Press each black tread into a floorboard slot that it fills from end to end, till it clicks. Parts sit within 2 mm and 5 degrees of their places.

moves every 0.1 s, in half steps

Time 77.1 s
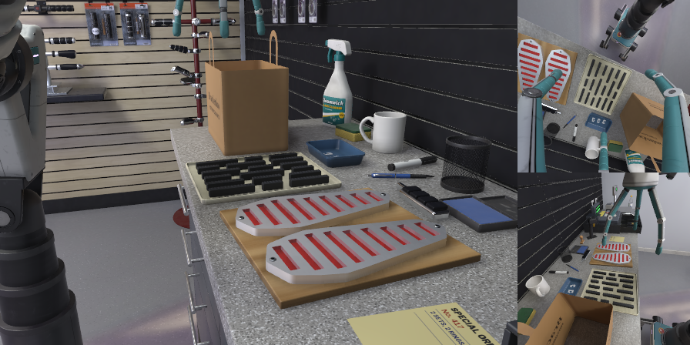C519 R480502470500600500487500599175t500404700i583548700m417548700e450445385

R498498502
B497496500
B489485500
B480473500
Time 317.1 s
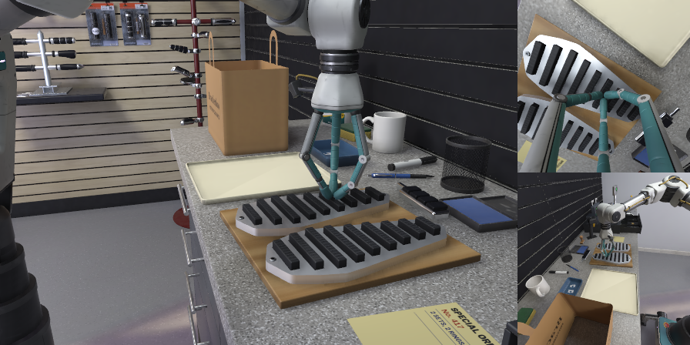C519 R529567427501600501594499533004t500491699i507503698m493504698e462477365

R498506500498500502500t500500501i501503503m499502503
R500482502i502504504m498502504
R512472506t500501501i503505504m498503504
R526470510i503506503m497504503
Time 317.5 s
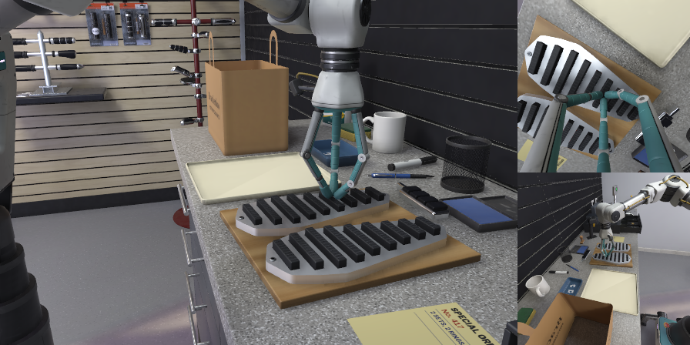C519 R529567427500600500594500533005t500491700i507505701m493504701e462477366

R534480515i501501500m499501500
R534496517t500500499i499497498m501499498
R526510512t500499499i498496497m502498497
R514518506
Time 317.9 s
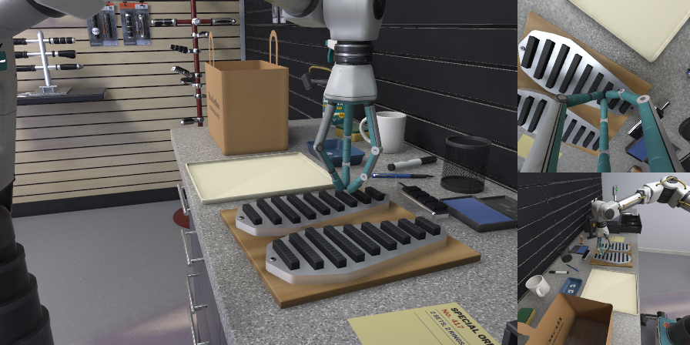C519 R535565429499600500594501533006t500492699i508505700m492505700e464478371

R504532504e506514506
R498542500
R496538500
R496530500m499500501
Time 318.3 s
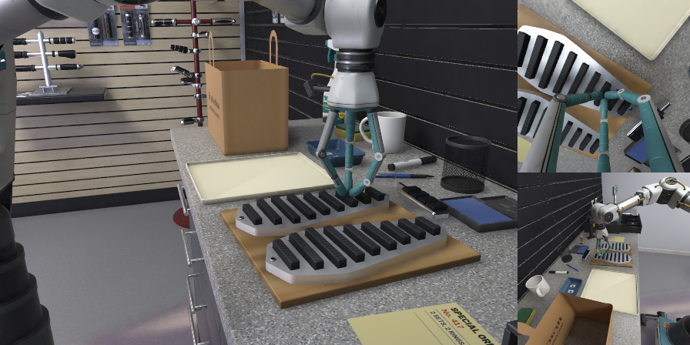C519 R536567429501600500594499533004t500491699i507504698m493505698e465479371

R498506500t500500501i501500502m499499502
R500482502t500501502i502501504m498500504
R512472506i502502504
R524470510i503503504m497500504
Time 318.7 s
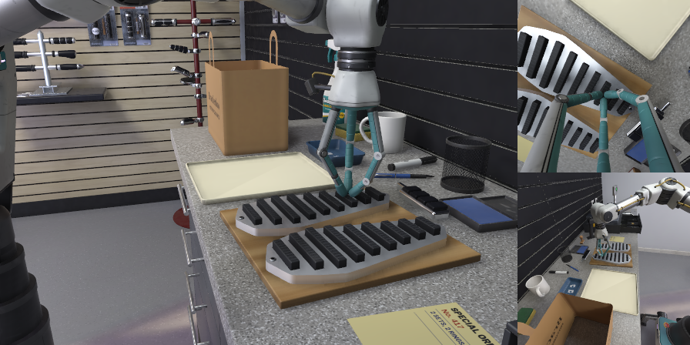C519 R536566429500600500594500533006t500491701i508504701m492504701e465479372

R534480515t500501499i501501500m499500500
R534496517t500500499i499499498m501500498
R526510512i498498497m502500497e513516532
R514518508e508512520
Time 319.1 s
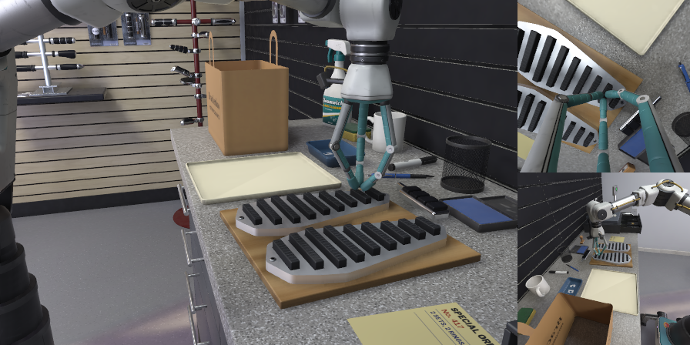C519 R541565431499600500594501533005t500492700i508505701m492504700e467480377

R504530504
R498542502
R496538500
R496532500i501502501m499502501
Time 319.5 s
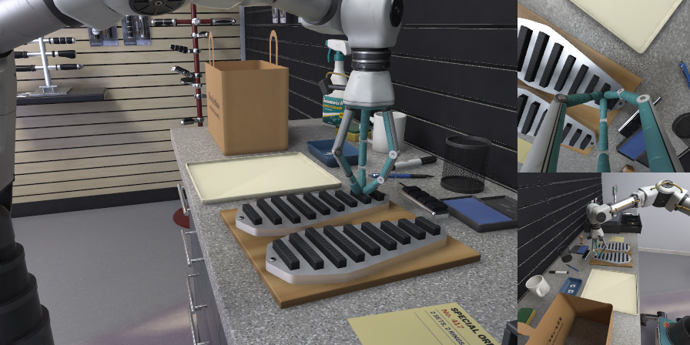C519 R542567431500600500594500533003t500492700i507503699m493503699e468481378

R498508500t500499499i501503501
R500484502i502504502m498504502
R512474506i502504503m497505503
R526468510i502505504m497505504
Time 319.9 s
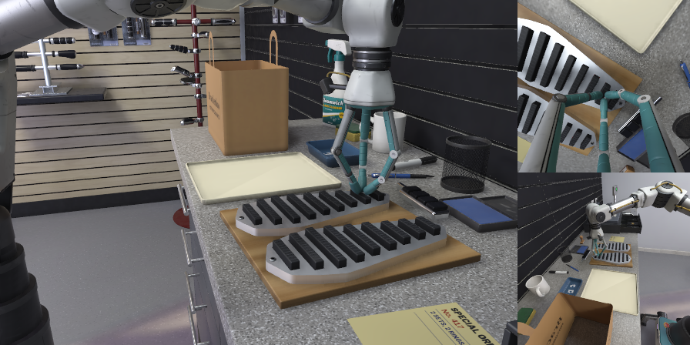C519 R542567431500600500594500533005t500491699i508505699m493505699e468482379

R534478515t500501501i500500501m499500501
R534494517i499497499m502497499
R526510512i498497498m502496498e511518540
R514518508i499498498m502498498
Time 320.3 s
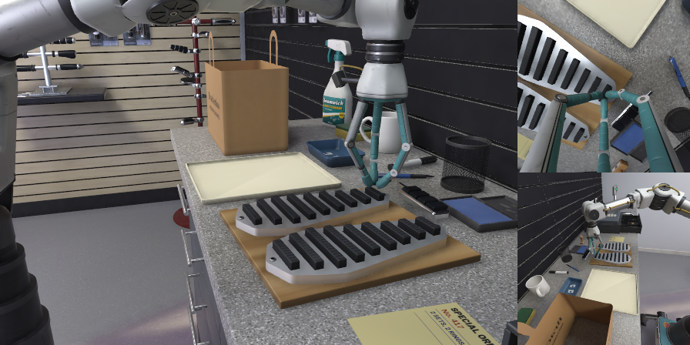C519 R548565433499600500594501533006t500491700i508505701m492505701e470483385

R502532504m501499499
R498544502
R498538500
R498536500t500499500i501501501m498501501
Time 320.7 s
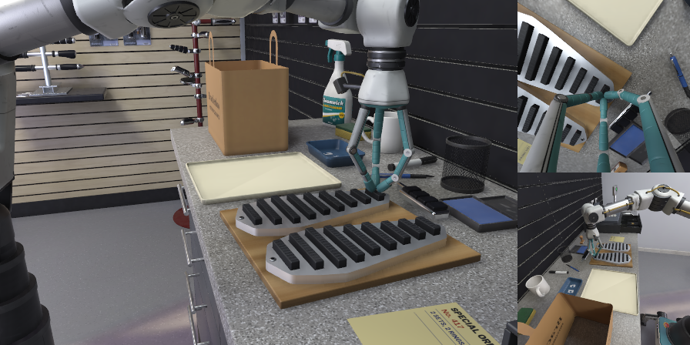C519 R549567434501600500594499533003t500492699i507504698m494504698e470485386

Ri502502502m497502502
Rt500498501i503503504m496503504
Ri504504505m495504505
Ri503504505m495505505
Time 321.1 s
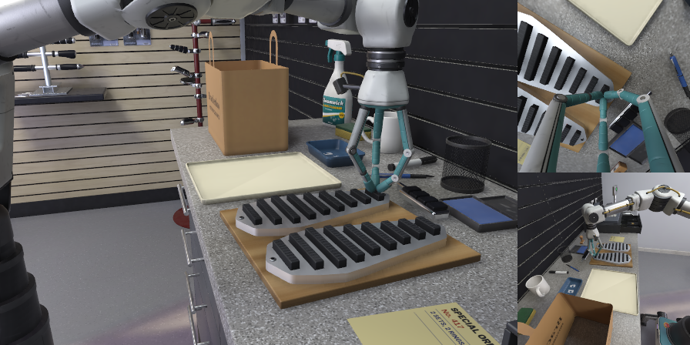C519 R549567434501600500594499533003t500491699i507503699m494503699e471485386

R496530500t500499501i504506505m494507505
R496508500
R498484496t500502499i503504500m499504500
R504476478t500502499i505504500m499504500
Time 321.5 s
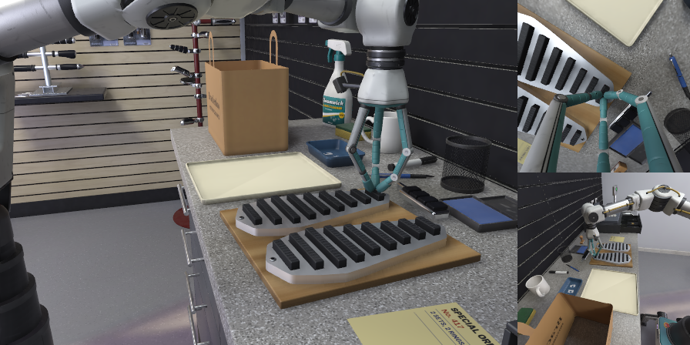C519 R549567434500600500594500533004t500490700i506504700m493504700e470485387

R513470454t500501499i506504498m498504498e494492484
R519470428i502501499m499500499e492496476
R526480406i498498500m500498500e494504474
R534492395
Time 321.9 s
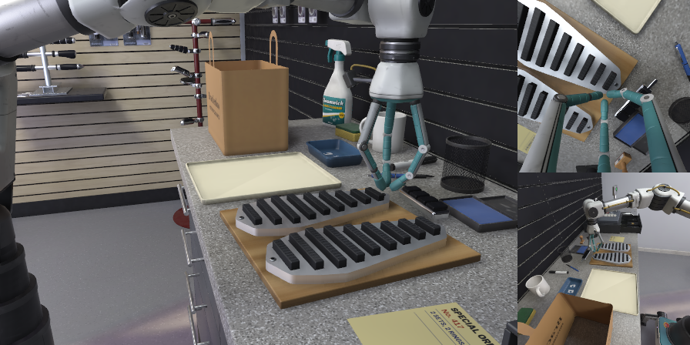C519 R551564427500600500594500533009t500492699i511507699m492507699e470484383

R536498389
R532498397m501499500
R528498408i499499500
R521502428
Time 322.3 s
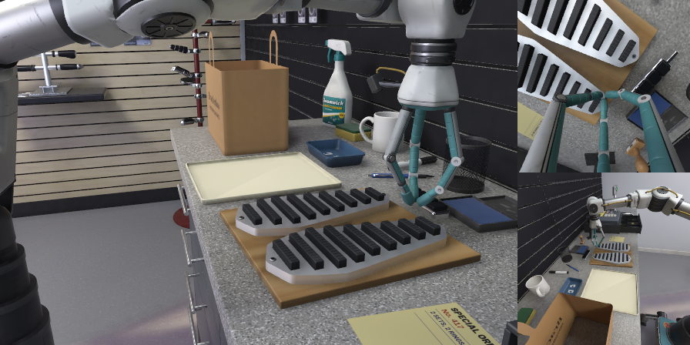C519 R557563410500600500594500533005t500491699i508505699m492505699e470487379

R515510448
R509514470
R502520486
R498532496e504518504
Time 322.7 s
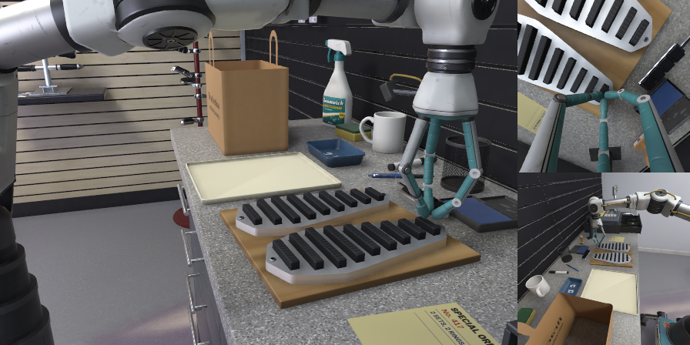C519 R560565401500600500594500533004t500491699i507504699m493504699e470490378

R496544500e506522504
R496538500
R496530500t500500501i501501501m499500501
R498508500t500499502i501501502m499500502
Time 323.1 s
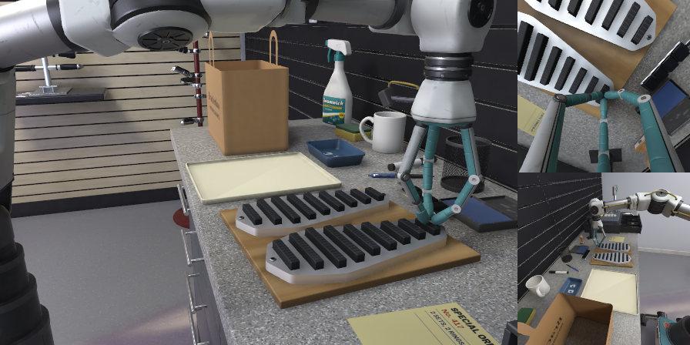C519 R560567401501600500594499533004t500492699i507504699m493505699e470490378

R496484500t500499503
R484474496t500498503i501501503m498499503
R468472491t500497502i502501502
R456478487t500498500i500499500m500499500
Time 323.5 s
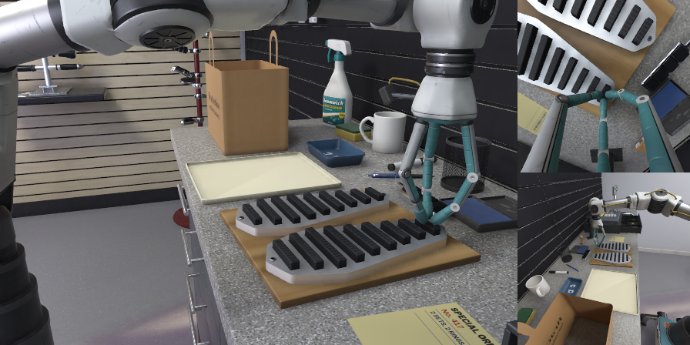C519 R560566401499600500594501533007t500491702i508505701m491504701e469489376

R452492487t500501498i499499498m501500498e479478446
R466508493
R480518498m501501499
R490532502
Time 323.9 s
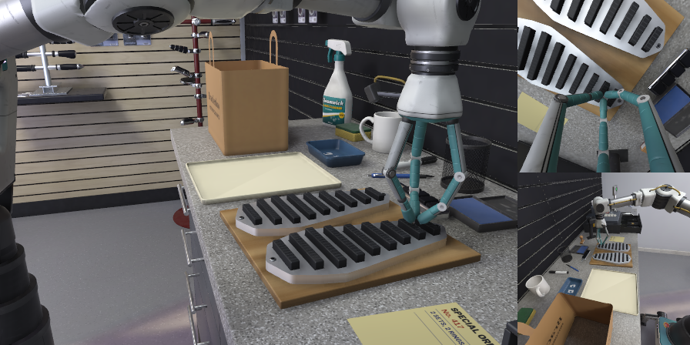C519 R554565399500600500594500533005t500491700i508504700m492504700e466486368

R494542502
R496538502
R496532502m499501501
R498506502i502502502m498501502
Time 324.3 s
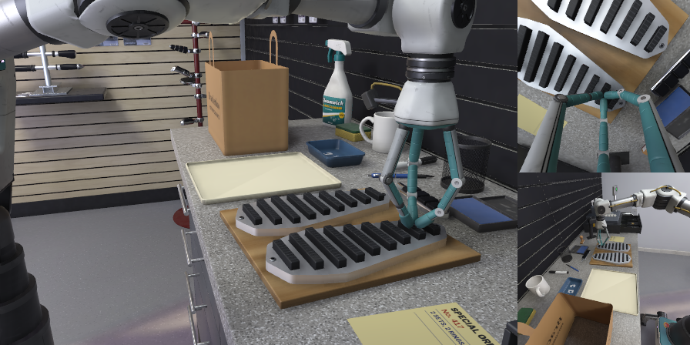C519 R554567399501600500594499533003t500492699i507504698m493504698e466487368

R496482502i503503503
R482472498t500499500i504503504m497502503e492482490
R468470491i505504504m496502503
R456478487i502501501m499501501
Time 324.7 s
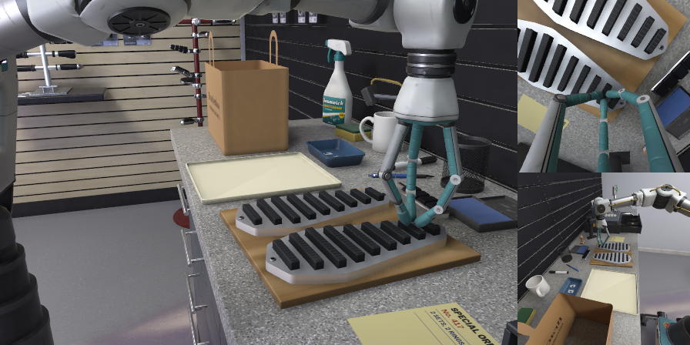C519 R552565398500600500594500533009t500491699i510507702m490506701e465485366

R454494487i498499498m501499499
R468510491t500501500i497498497m502499498
R482518498i498498498m502499498
R492530500
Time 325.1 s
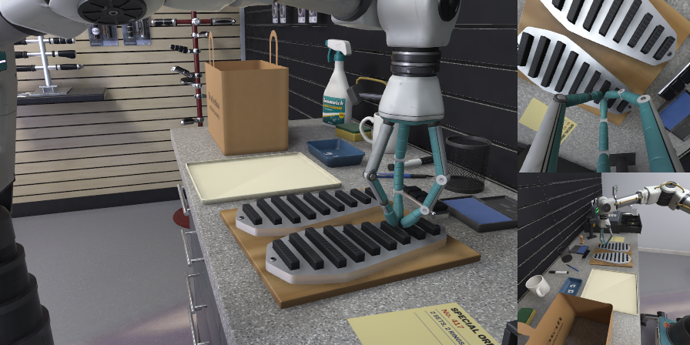C519 R547566396500600500594500533005t500491699i508505700m492505700e462483360

R496542502
R496538502
R496530502m499500501
R498506502t500500501i500501502m499501503e502504504
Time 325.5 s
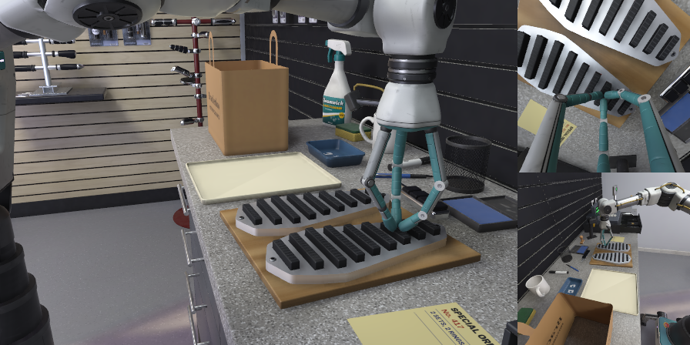C519 R547567396501600500594499533004t500491699i507504698m493504698e462485359

R496482500i501501503e500490506
R482472496i501502504m498502504
R468470491i502502503
R456478487i500501500
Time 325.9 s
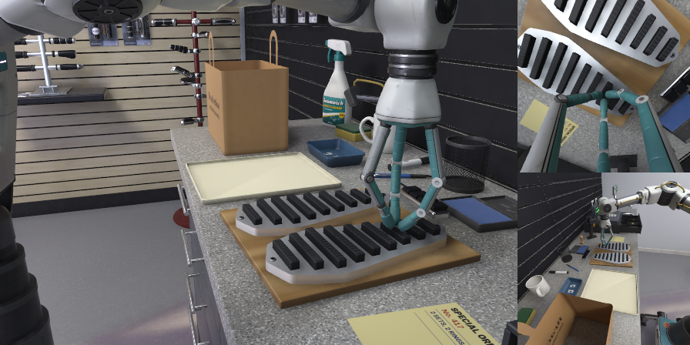C519 R545565396500600500594500533007t500491700i509506702m491506702e461482358

R454494487t500500499i499499498m501499498
R468510491
R482518498m501499498
R492532502i500499499
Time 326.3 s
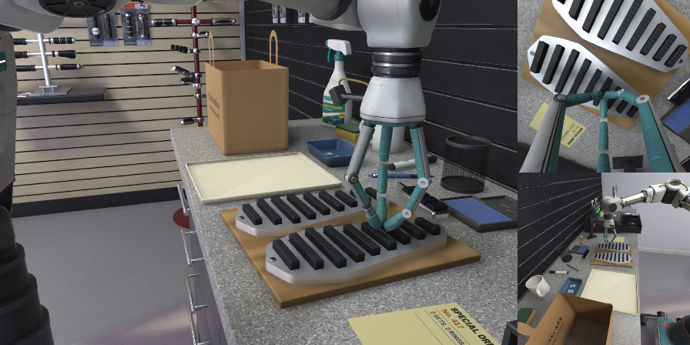C519 R540566394500600500594500533005t500491699i507505700m492505700e458482353

R496544504
R496538502
R496536500i502502501
Rt500500501i504503502m497503502
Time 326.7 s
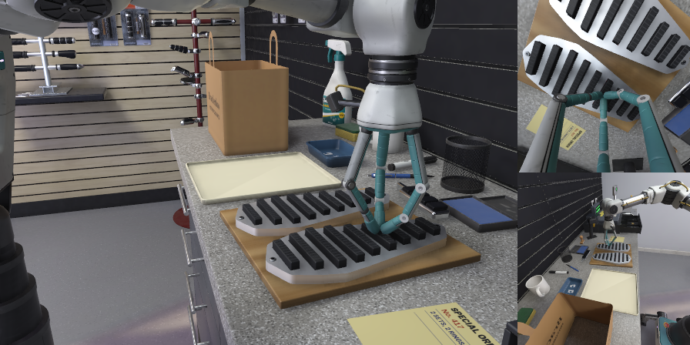C519 R540568394501600500594499533002t500491699i506503698m494503698e458483353

Rt500500502i505505504m496504504
Ri506506505m494506505
Rt500500503i506506505m495506505
R498530500i507507505m493507505e502506500
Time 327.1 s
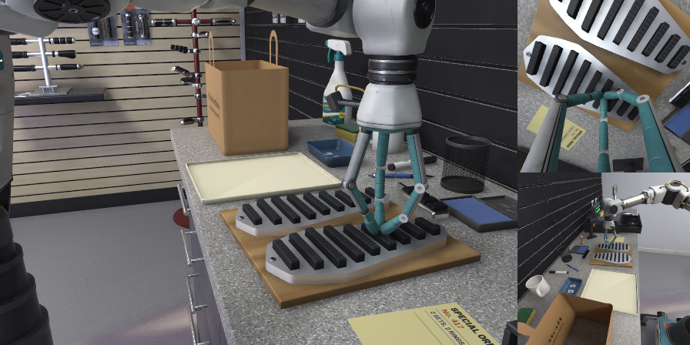C519 R540567394501600500594499533002t500492700i506503699m494503699e458483353

R498508500e500496502
R498484500
R486476496
R470472491t500497497i502499499m498499499
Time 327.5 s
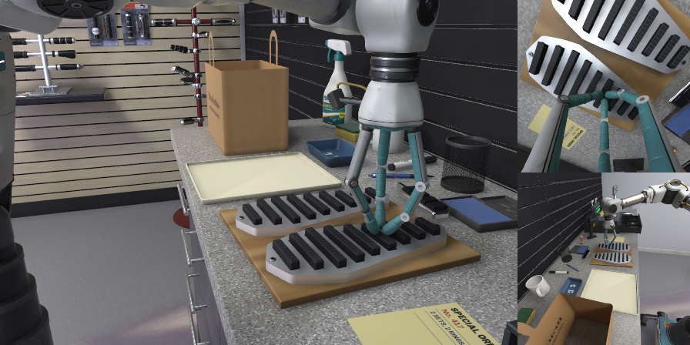C519 R540566394500600500594500533010t500492702i510508702m490508702e458482353

R456480489t500499497i499495496m500495496
R454492489i497495496m503495496
R466508493i499499499m501499499
R482518498i499501501m501501501
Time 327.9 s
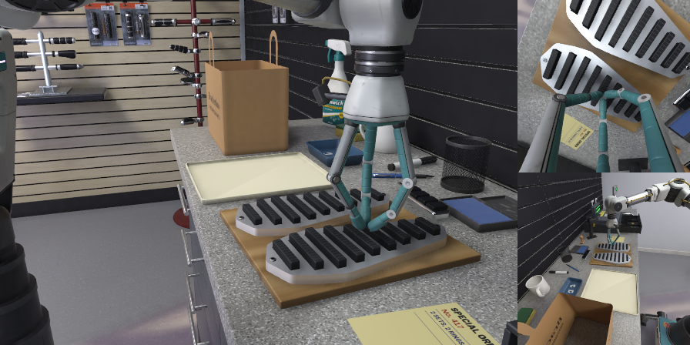C519 R534565392500600500594500533006t500491699i508503699m492503699e454481347

R492532500m501501501
R496544500e504516498
R496538500
R494530500t500501501i501501501
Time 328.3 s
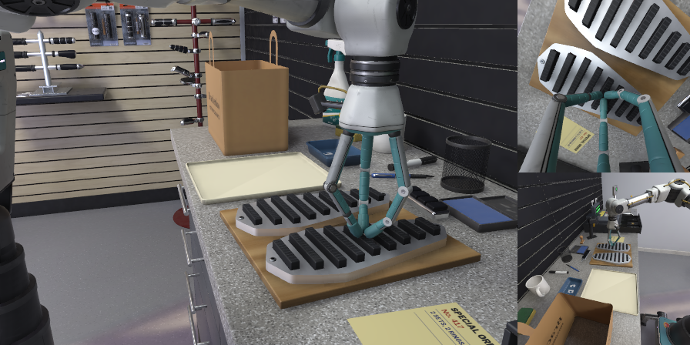C519 R533567392501600500594499533004t500491699i507503698m493504698e453481346

R496506500i501502502m499502502
R494482500t500502502i502503504m499503504
R482472496i503503504m498503504
R468470491i504503504
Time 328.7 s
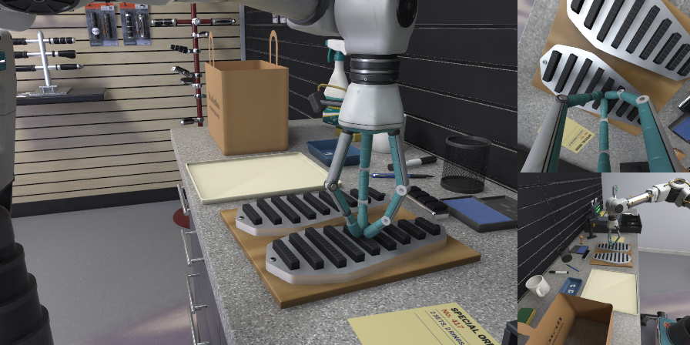C519 R533566391500600500594500533006t500492701i508506702m492506702e453481346

R458478487t500499499i502501500m499500500
R456494487i499498498m501498498
R468510491i498498497
R482518498i498498498m501499498e492506488
